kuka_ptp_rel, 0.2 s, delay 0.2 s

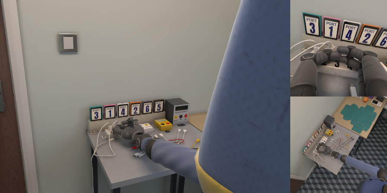R joints 13 -8 22 69 -2 5 72, 961 -400 51, 95 -30 -11, -29 -95 10, 0, tips 0 -4 154, 15 5 156, -15 5 159. Torso joints 935. Base. Camera 47 349 602, 67 -67 -31, -69 -72 4

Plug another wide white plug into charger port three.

PTP_REL {A1 -0.07, A2 -0.03, A3 0.00, A4 0.10, A5 -0.01, A6 -0.04, A7 0.00}
GRIP(26.7)
SET_index({index_x 0.0, index_y 2.6, index_z 0.3})
SET_middle({middle_x 0.0, middle_y 2.3, middle_z 1.5})
